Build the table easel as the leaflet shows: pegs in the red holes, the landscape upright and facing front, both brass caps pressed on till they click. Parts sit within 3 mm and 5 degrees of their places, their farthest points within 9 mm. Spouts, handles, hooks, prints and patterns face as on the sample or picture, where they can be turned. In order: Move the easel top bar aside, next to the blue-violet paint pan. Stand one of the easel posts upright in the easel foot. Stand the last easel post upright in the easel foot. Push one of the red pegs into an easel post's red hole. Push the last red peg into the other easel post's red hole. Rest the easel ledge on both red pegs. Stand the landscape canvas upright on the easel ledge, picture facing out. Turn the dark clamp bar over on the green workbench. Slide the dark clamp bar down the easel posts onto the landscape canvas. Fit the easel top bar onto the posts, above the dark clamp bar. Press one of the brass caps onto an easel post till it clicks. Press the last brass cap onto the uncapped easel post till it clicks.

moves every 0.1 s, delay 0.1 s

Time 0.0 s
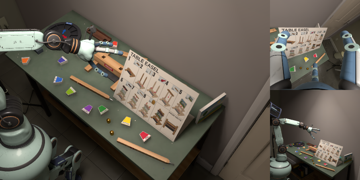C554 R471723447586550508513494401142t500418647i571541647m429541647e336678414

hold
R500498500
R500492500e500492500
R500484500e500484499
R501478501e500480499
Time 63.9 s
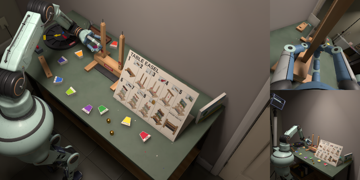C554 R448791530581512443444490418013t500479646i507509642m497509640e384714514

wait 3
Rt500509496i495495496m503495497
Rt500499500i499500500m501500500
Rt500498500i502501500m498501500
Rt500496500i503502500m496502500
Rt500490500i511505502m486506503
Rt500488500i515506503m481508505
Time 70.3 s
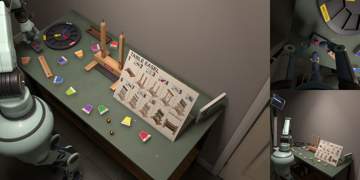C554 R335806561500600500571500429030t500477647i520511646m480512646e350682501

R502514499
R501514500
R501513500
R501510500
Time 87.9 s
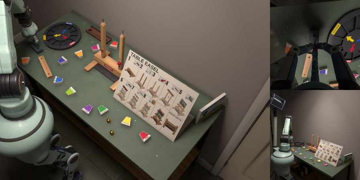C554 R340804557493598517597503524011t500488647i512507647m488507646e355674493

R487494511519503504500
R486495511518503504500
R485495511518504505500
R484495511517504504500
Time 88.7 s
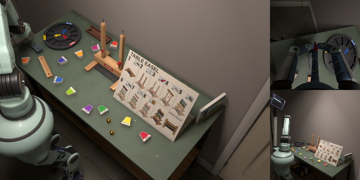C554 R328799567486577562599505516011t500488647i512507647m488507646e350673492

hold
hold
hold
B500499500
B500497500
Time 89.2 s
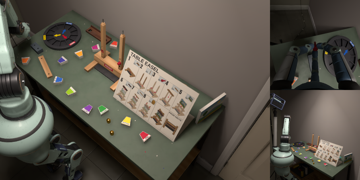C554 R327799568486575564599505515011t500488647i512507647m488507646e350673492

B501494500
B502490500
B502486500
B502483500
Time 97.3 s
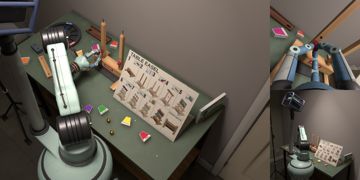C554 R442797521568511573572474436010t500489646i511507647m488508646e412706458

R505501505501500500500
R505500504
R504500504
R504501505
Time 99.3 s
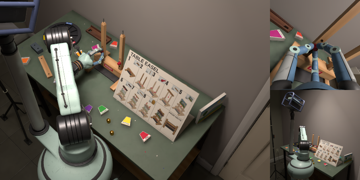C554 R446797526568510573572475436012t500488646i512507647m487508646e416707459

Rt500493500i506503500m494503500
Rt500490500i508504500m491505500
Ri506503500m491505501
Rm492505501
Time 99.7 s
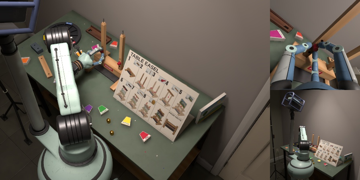C554 R446797526568510573572475436027t500479646i518511647m481511645e416707459

Rm493503501
Rm500499501
Rm504498500
hold
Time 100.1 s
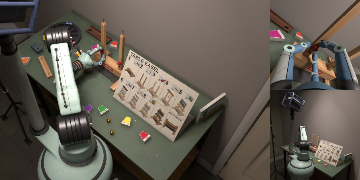C554 R446797526568510573572475436034t500477646i520511647m476514647e416707459

Rm503498500
R498500497t500491500i509505500m494504500
R491499490t500479500i522513499m483510500
R486495485500499498500t500472501i527516500m474515500
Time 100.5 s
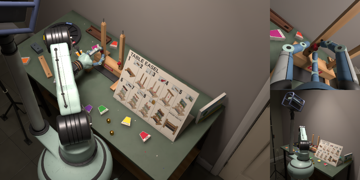C554 R445797525568510573572475436040t500472647i524514647m476514647e416707459

R489487487499496493500t500478500i520511500
R495480492498493490500i510506500
R502474498498491487500
R506471502499490485500
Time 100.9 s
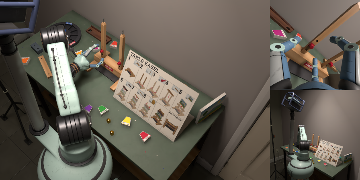C554 R441790520563505578574465442092t500446647i547527647m453527647e413703457

R507470503499489485500
R507468503499488484500
R507467501500488485500
R507466500500488485500
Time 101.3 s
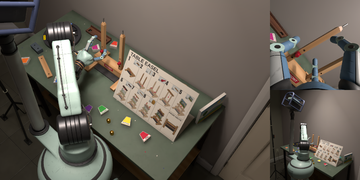C554 R443776522548493587573447456094t500445647i547528647m452527647e421696455

R507464499501488485500
R508460497502487486500
R509456495502486487500
R512452495502486488500
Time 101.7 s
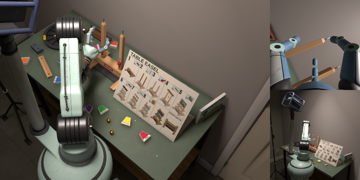C554 R446760521528483595567433468094t500445647i547528647m452528647e433686450

R517449497501488489500
R522450500498490491500
R527453503495492493500
R532457504493495494500
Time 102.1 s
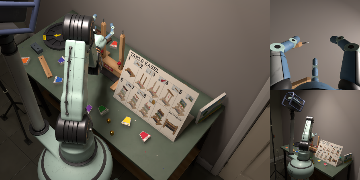C554 R453738521509482598561423480094t500445647i547528647m452528647e447669433

R537464506490499494500
R539471508488503495500
R541478508486506497500
R541484508485508498500
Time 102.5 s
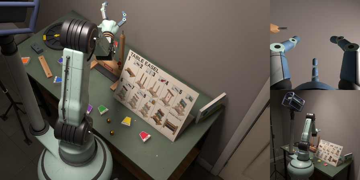C554 R470724524508496600554417492094t500445647i547528647m452527647e452657413

R541490507484509498500
R540496506484510499500
R538500504483510500500
R534505503483509501500
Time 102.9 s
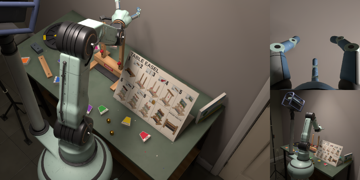C554 R488721527521519596552415505094t500445647i547528647m452527647e452654404

R531510502483509502500
R529514500482508503500
R526518498482507503500
R523520496483506504500
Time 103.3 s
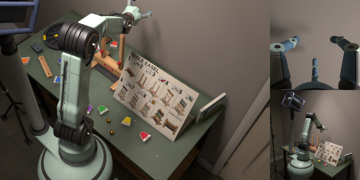C554 R502726527532543584556419520094t500445647i548528647m452527647e453654405

R517519495486504504500
R514518494488503503500
R513517493489503503500
R514523490488502503500
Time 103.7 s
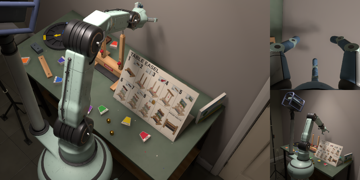C554 R509735525533561572561428533094t500445647i548528647m452527647e456656409

R517531486485502505500
R519538482483501506500
R521543479482500506500
R520544478483499506500
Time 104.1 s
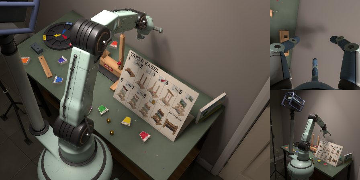C554 R516750517529578555567442547094t500445647i548528647m452527647e460660414

R520544478485498506500
R521546477486497506500
R522546478486496506500
R522545482487495506500
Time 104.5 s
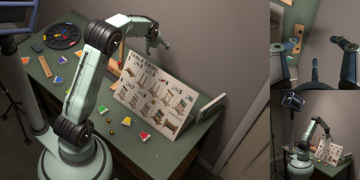C554 R525770507519591537569461561094t500445647i548528647m452527647e470667421

R523546485488495505500
R525548486488494504500
R526547489488493503500
R525547491490493502500
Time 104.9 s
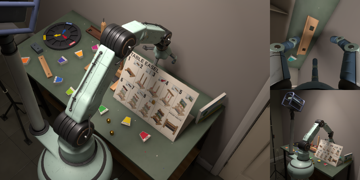C554 R535791500510597520565478573094t500445647i548528647m452527647e481680429

R523546492491493502500
R517539494493495501500
R511531497496497500500
R505519499
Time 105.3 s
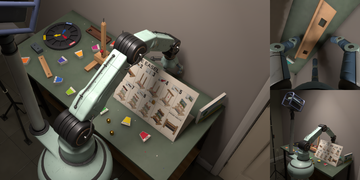C554 R544809497506599509559490580094t500445647i548528647m452527647e492697436

R502508499
R500501500500500499500
hold
hold
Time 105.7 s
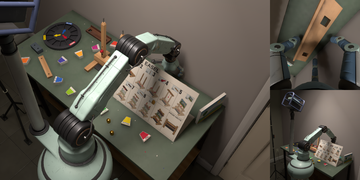C554 R545812496506599508558490581094t500445647i548528647m452527647e493700438

hold
hold
R499506500
R498512500500500501500
R498515500
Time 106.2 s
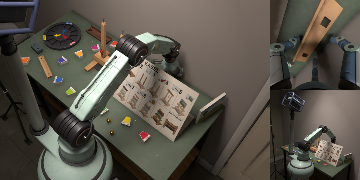C554 R544814496506599508558490581094t500445647i548528647m452527647e493701438

R500514500
R500513500
R500511500
R500506500
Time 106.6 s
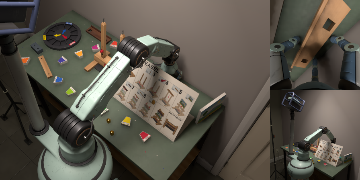C554 R544820496505600508558490581094t500445647i548528647m452527647e494705439

hold
R500500500
hold
Rt500506500i495497500m505497500
Rt500512500i490494500m510494500
Rt500512500i490494500m510494500
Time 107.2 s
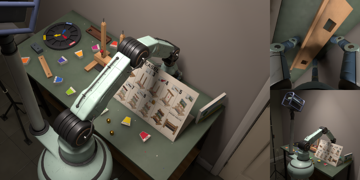C554 R544821496506600508558490581092t500447647i547527647m453527647e495706440

Rt500512500i490494500m510494500
Rt500503499i497498499m503498499
Rt500509498i490493498m511493498
Rt500515496i482488495m518488495
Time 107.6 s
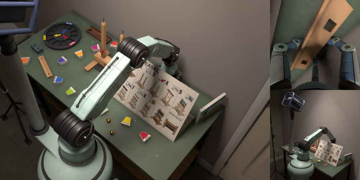C554 R544821496506600508558490581074t500455647i538524647m462524647e495706440

Rt500517496i481487494m519487494
Rt500521495i481486494m518486494
Rt500522495i486487495
hold
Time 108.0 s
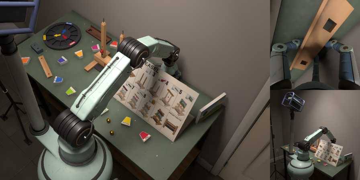C554 R544821496506600508558490581061t500455646i528522645m472521645e495706440

hold
R499489500
R497476501
R489465503502502499500
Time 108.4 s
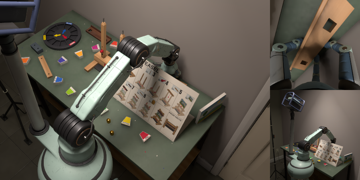C554 R544818497506600508558490581059t500455646i526521644m474521644e494704439

R480459506503504499500
R475453509504505499500
R474454511504505498500
R476452515504504498500
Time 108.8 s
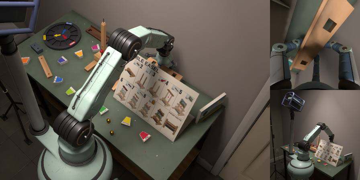C554 R535800500508599513563485576059t500455646i526521644m474521644e487691436

R479452518504503499500
R482452520503502499500
R484452520503501498500i490487496m509487496
R482452519503501498500
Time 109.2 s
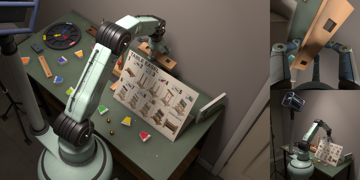C554 R526779508512598518565479573059t500455646i526521644m474521644e477679432

R479451518503501499500m510488496
R476452515503500499500
R474454512503500499500
R471454510
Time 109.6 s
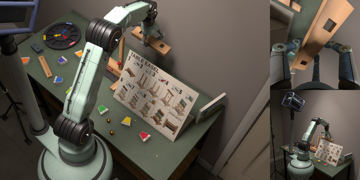C554 R517758515515596522565474571059t500455646i526521645m475521644e469672428

R469455508502500499500
R468456506502499499500
R466457504502499500500
R460464504500499501500
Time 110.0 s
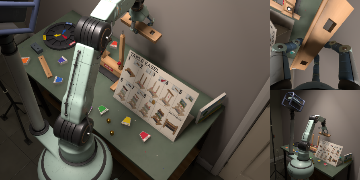C554 R503738518516595526564470571059t500455646i526521645m475521644e461665424

R454472503498499501500
R450484503497499501500
R448494501496499502500
R449503500494500502500
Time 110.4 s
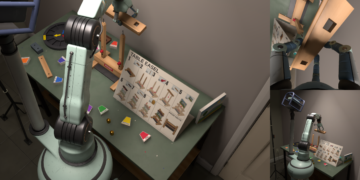C554 R482728519515596523564473572058t500455646i526521645m475521644e453661420

R453508500494500501500
R466513502495500501500
R481515504497500501500
R493510503
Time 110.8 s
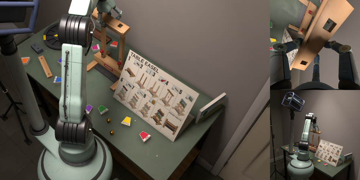C554 R465732519514598515564479574058t500455646i526521645m475521644e447662423

hold
hold
hold
hold
hold
